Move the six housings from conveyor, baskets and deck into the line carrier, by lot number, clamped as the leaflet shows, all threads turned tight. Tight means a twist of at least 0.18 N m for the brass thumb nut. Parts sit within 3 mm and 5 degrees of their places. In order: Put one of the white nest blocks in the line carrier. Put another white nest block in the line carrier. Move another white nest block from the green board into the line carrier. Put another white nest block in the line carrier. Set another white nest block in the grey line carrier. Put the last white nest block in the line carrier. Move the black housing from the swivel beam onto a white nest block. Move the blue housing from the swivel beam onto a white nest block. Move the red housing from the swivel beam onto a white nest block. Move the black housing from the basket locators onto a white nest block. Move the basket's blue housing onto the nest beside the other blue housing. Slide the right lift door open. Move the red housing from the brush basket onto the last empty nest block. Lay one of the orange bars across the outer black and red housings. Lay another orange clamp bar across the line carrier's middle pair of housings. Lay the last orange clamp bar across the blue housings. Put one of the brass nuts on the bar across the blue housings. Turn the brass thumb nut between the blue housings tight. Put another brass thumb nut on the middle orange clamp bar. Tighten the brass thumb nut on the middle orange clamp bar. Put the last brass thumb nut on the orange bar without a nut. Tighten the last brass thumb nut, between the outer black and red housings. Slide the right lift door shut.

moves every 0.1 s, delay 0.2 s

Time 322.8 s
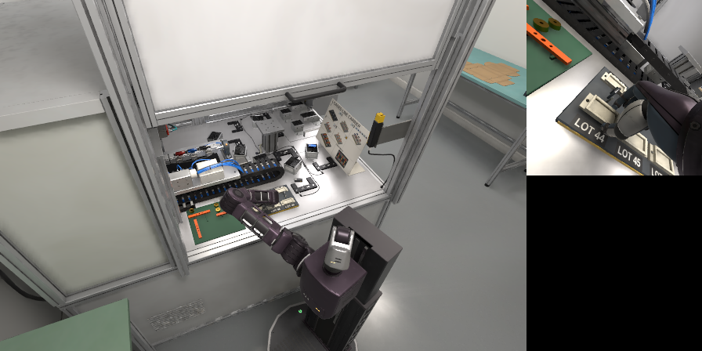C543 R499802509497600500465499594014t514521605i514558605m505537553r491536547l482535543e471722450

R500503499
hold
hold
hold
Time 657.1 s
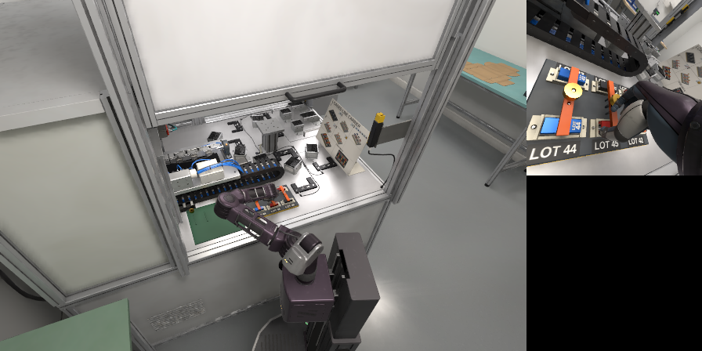C543 R509795516500600500517500599019t513515605i513557604m506536562r491534555l482533550e463728449

R502500511i499506501
R506499511i499509501
R511500508i498511501
R515499504i498512501
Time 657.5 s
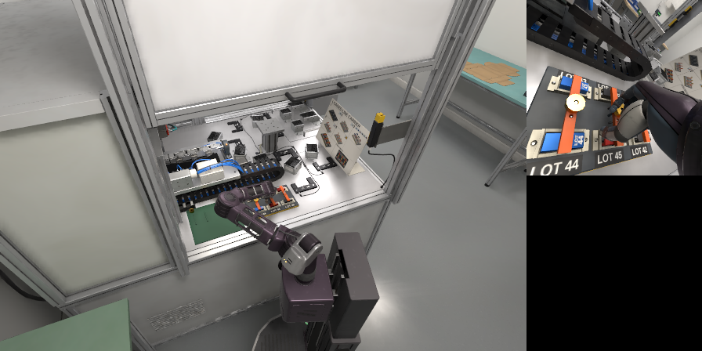C543 R507795521500600500516500599018t513515605i515556604m506536562r491534555l482533550e464728451

R518499499i498514501
R519499495i497512501
R513499489i497502500
R505499487i497497500
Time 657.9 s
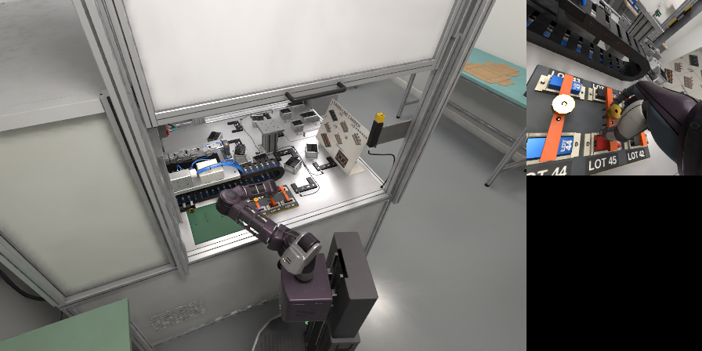C543 R512795522500600500516500599026t513515605i514571605m506536562r491534555l482533550e466728454

R499499487i499494500
R495500489i501492500e497497493
R491500491i502491500e496496491
R487500494i503490499e495497490
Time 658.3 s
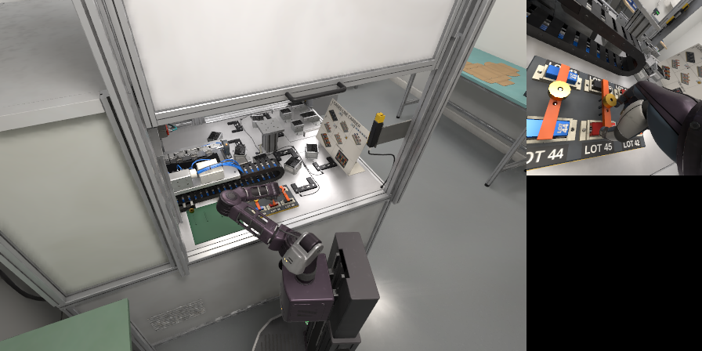C543 R513795517500600500517500599026t513515604i510571605m506536562r491534555l482533550e465728452

R484500499i503490499e497498493
R483500505i502494499
R488501510i501500501
R494501512i501504501
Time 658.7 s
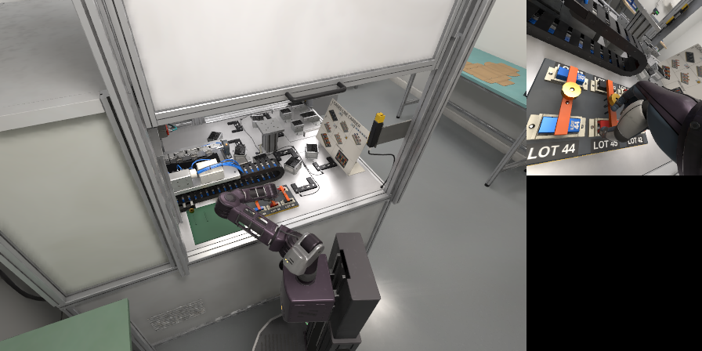C543 R509795516500600500517500599020t513515604i513558604m506536562r491534555l482533550e464727449

R502500511i500506501
R507499510i500508501
R511499508i499510501
R514499505i498511501
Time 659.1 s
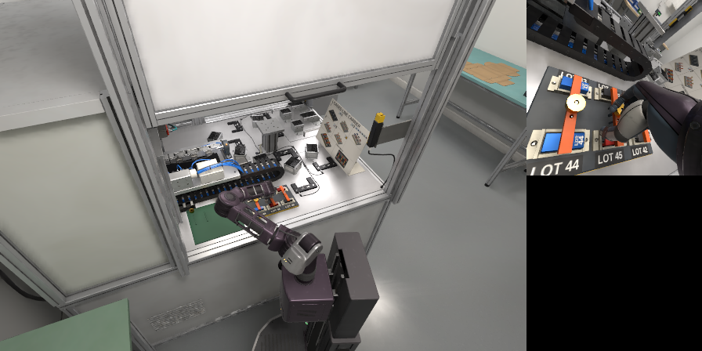C543 R506795520500600500516500599018t513515605i515556604m506536562r491534555l482533550e464727450

R517499499i498513501
R519499494i497510501
R513499489
R505499487i497497500
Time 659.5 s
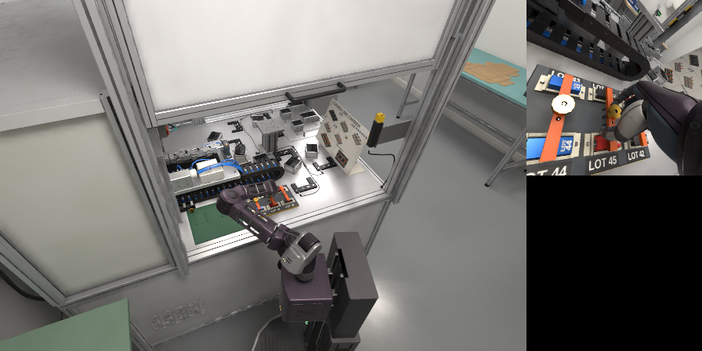C543 R512795521500600500516500599026t513515605i514571606m506536562r491534555l482533550e466728454

R499499487i499494500
R495499489i500492499
R491500491i501491499
R487500494i502490499
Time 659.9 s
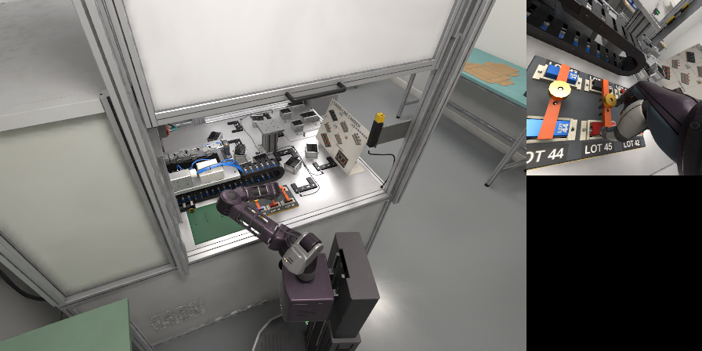C543 R513795517500600500517500599026t513515604i510572605m506536562r491534555l482533550e465728452

R484499499i502490500
R483500505i502494500
R488501510
R495501512i501503501
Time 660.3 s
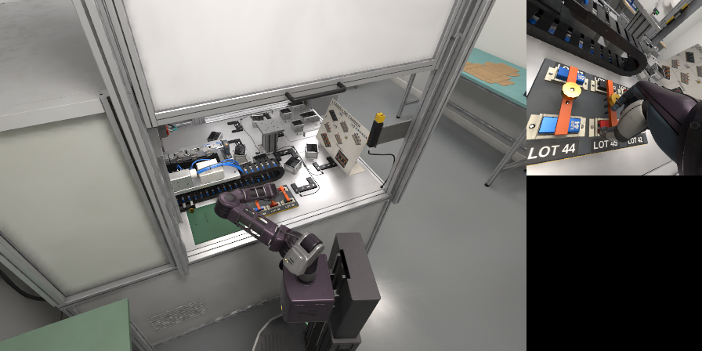C543 R508795516500600500517500599020t513515605i513558604m506536562r491534555l482533550e463727449

R502500511i500505501
R506499510i500508501
R511500508i499510501e507499512
R514500505i498512501
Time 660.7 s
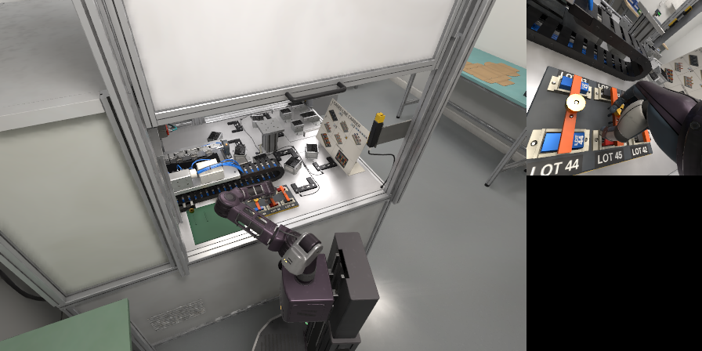C543 R506795520500600500516500599018t513515605i515555604m506536562r491534555l482533550e464727451

R513499502i498514502
Ri497515502
Ri496510500
R504499498i497502499
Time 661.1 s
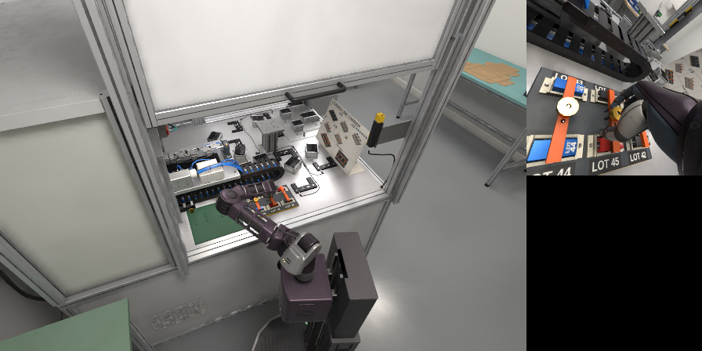C543 R509795522500600500516500599025t513515605i515569606m506536562r491534555l482533550e466727454

Ri499496500
Ri500494500
R502500498i501494500
R506499495i501494500
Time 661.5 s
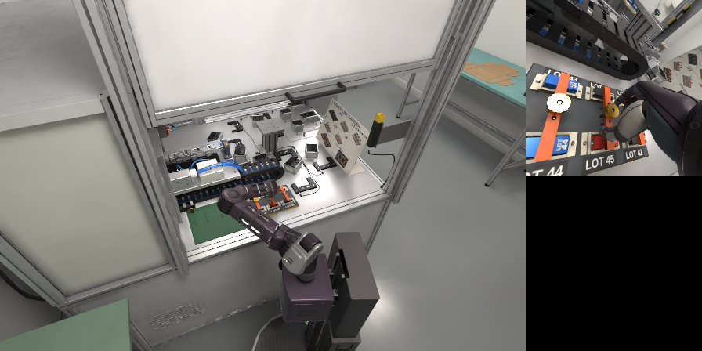C543 R511795522500600500517500599025t513515604i512570606m506536562r491534555l482533550e466727454

R508499491i501494500
R508499487500500499500i500492499
R504499485i500491499
R498499485i501490499
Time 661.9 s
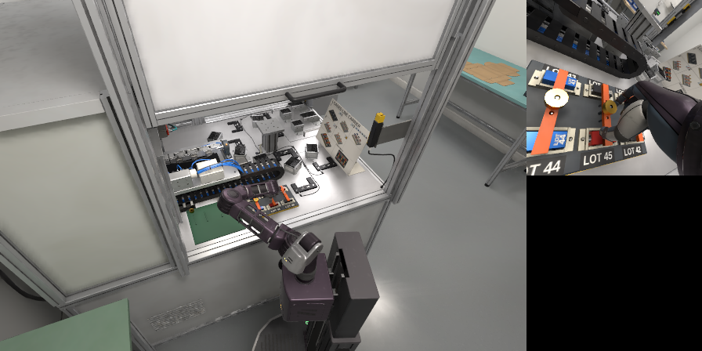C543 R513795521500600500517500599026t513515604i513570606m506536562r491534555l482533550e466727454

R492500487i502491499
R487500491i502492499
R485500497i501496500
R486499503i500503501
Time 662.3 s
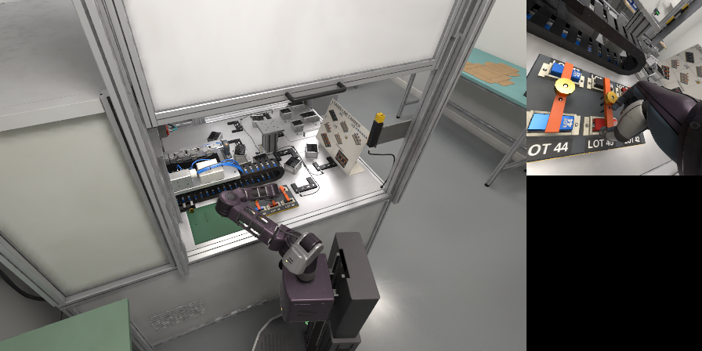C543 R511795515500600500517500599020t513515605i513559604m506536562r491534555l482533550e464727450

R490499507i499505501
R493500510
R498500512i499505500
R504500513i500505500
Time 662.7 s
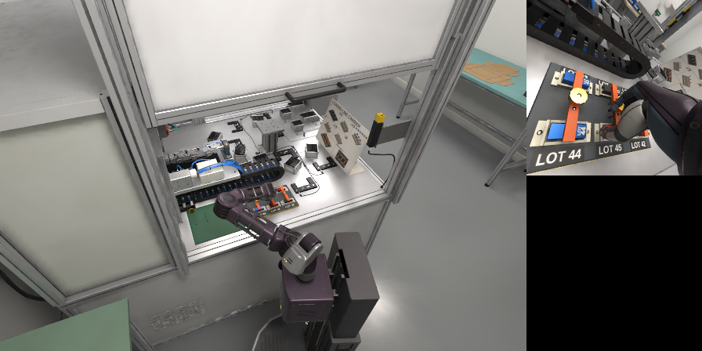C543 R506795518501600500516500599021t513515605i513560605m506536562r491534555l482533550e463727448

R510499511i499506500
R514499507i499508501
R517499501i498508501
R517499495i498504500
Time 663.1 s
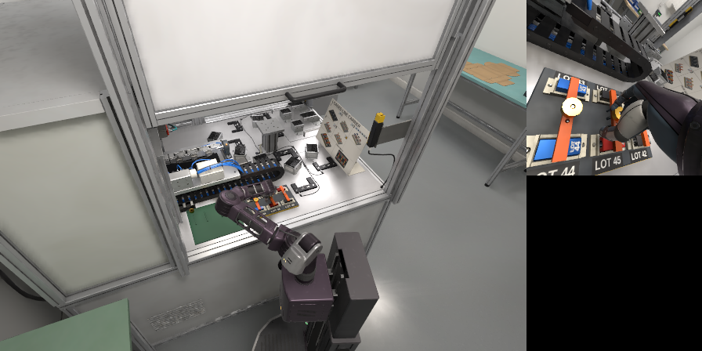C543 R507795522500600500516500599021t513515605i514562605m506536562r491534555l482533550e465727451

R514499490
R508499487i499497500e500498499
R502499486i500496500
R497499486i500496500
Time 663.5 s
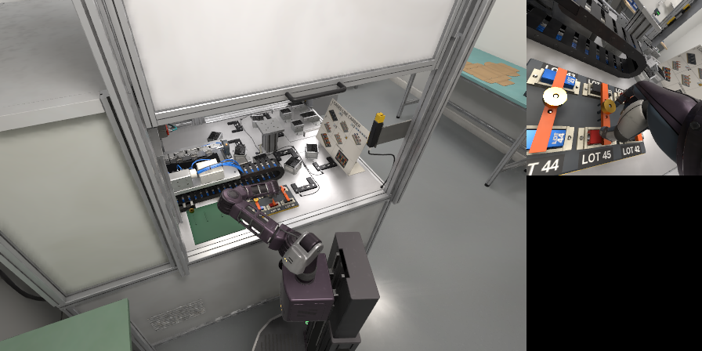C543 R513795520501600500517500599025t513515604i512569605m506536562r491534555l482533550e466727454

R492500488i501494500
R488500491i502492500
R484500496i502492500
R483500503
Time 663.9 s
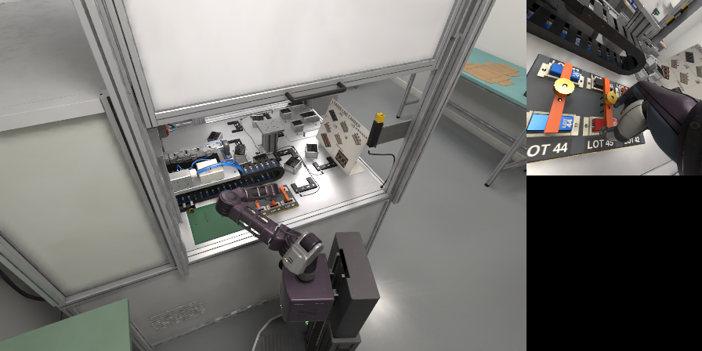C543 R512795515501600500517500599023t513515604i511566605m506536562r491534555l482533550e464727450

R487500508
R493500511i500502500
R499499513i500504500
R504499512i500504500
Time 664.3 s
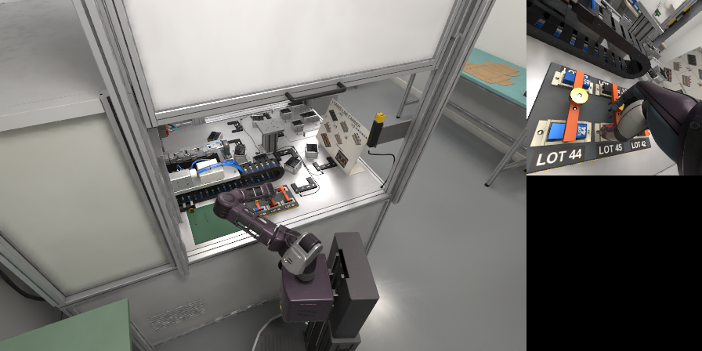C543 R506795517501600500516500599021t513515604i513560605m506536562r491534555l482533550e463726448

R509499510i500506500
R514500507i499507501
R516499505i498509501
R517499504i498508501
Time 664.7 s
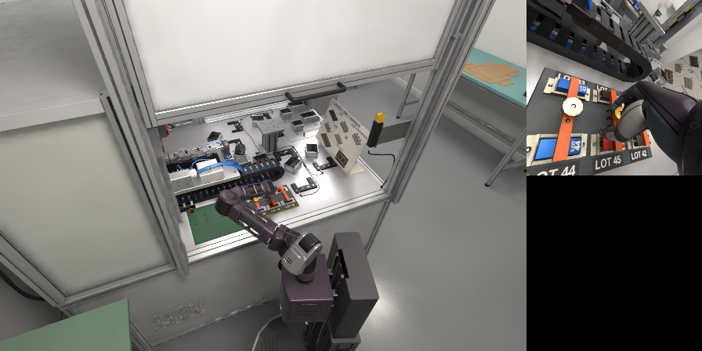C543 R507795522500600500516500599021t513515605i515560605m506536562r491534555l482533550e466727452

R512496504i498503500
R501490505i499498500
R495488505i500497500
Ri500496500
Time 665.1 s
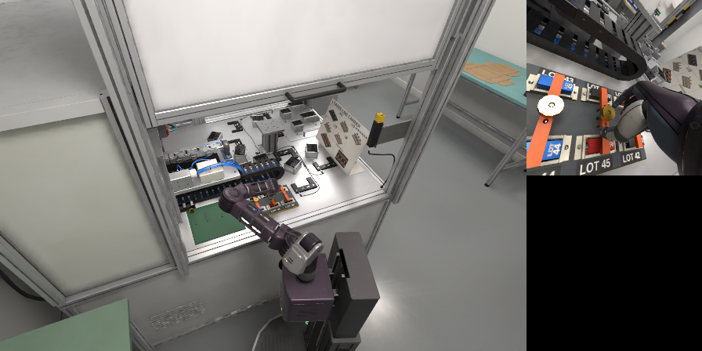C543 R512794524500600500516500599025t513515605i513568606m506536562r491534555l482533550e467727455

hold
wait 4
R500500498
hold
hold
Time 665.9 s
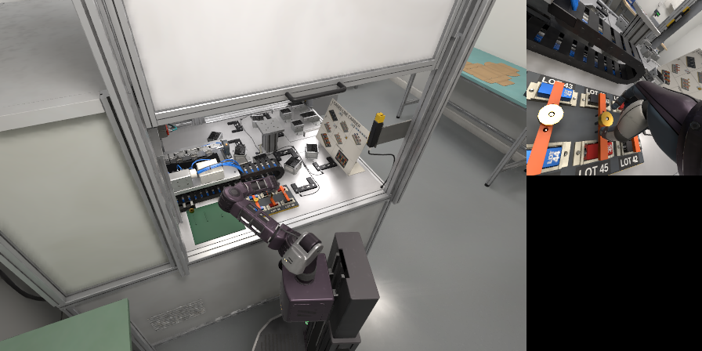C543 R511792525501600500516500599023t513515604i513564606m506536562r491534555l482533550e468725455

hold
Rt500499500i500501500m500500501
Rt500494501i501508501m499501510
Rt500485501i504517501m498512530
Rt500479500i504521499m499531540
Rt500481498i505517497m500549532
Ri504509498m501539515
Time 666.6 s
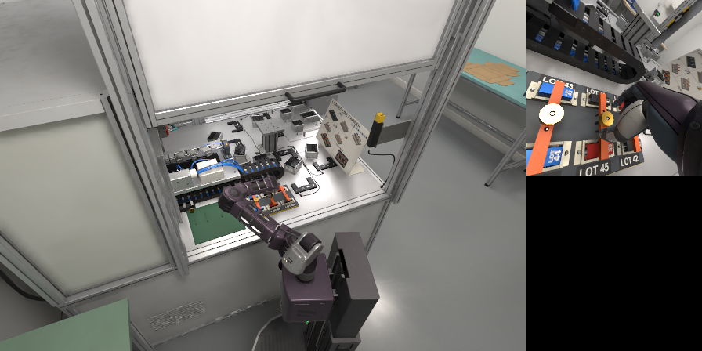C543 R510792525501600500516500599040t513505606i515577607m504540582r491534555l482533550e467725455

Ri503504499m501525502
Rm501511499
hold
Rt500499500
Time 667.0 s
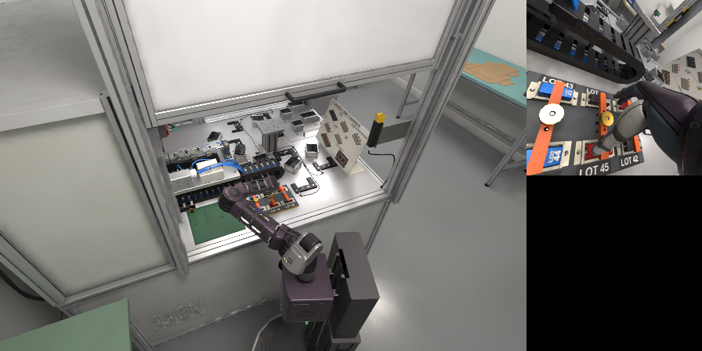C543 R510792525501600500516500599080t513491604i519588605m505584606r491534555l482533550e468725455

R500503499t500511501i500488501m500488500
R500508500
R501510500t500512501i500488500m500488500e502504505
Ri500490499m500488500
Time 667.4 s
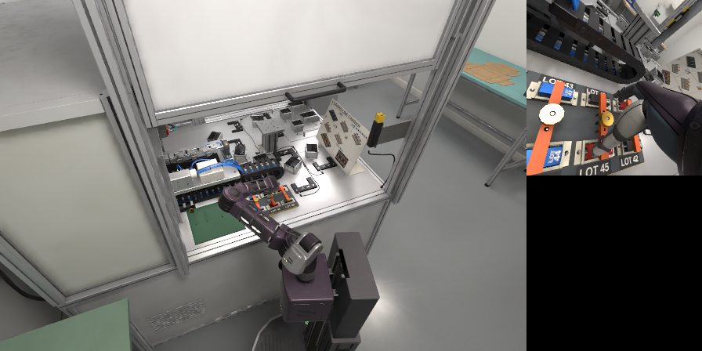C543 R510793525501600500516500599077t512493604i520582606m505583605r491534555l482533550e467726455

Rt500507500i500489500m500488500
Rt500510499i500488500m500488500
Rt500502498i500495500m500495500
Rt500507499i500495500m500496500
